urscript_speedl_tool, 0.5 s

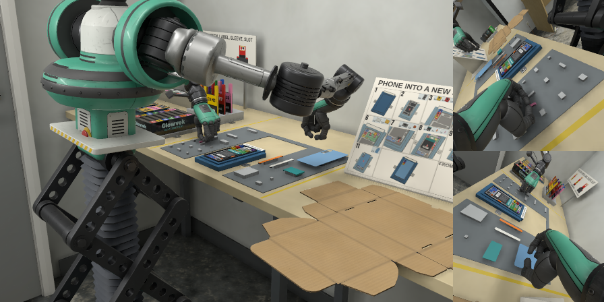R 254 425 1355, 0 100 0, -51 0 86, 2, tips 18 35 106, 19 60 108, 6 43 74, -10 40 66, -21 39 60. L -82 520 1639, 1 100 0, -51 0 86, 0, tips 18 -38 106, 19 -54 108, 7 -44 71, -9 -40 62, -21 -39 56. Base. Camera 522, 0 32 95, 100 1 0

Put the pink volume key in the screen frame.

speedl(in_tool([0.000, 0.000, 0.000, 0.00, 0.00, 0.00]), a=5) # right
rq_move(250) # right
set_thumb([0.000, 0.000, 0.000]) # right
set_index([0.000, 0.000, 0.000]) # right
set_middle([0.000, 0.000, 0.000]) # right
set_ring([0.000, 0.000, 0.000]) # right
set_little([0.000, 0.000, 0.000]) # right
speedl(in_tool([-0.003, -0.088, -0.055, 0.00, 0.00, -0.07]), a=5) # left
rq_move(255) # left
set_thumb([0.000, 0.000, 0.000]) # left
set_index([0.000, 0.000, 0.000]) # left
set_middle([0.000, 0.000, -0.008]) # left
set_ring([-0.001, -0.001, -0.005]) # left
set_little([-0.001, -0.001, -0.004]) # left
set_base([0.000, 0.000, 0.000])
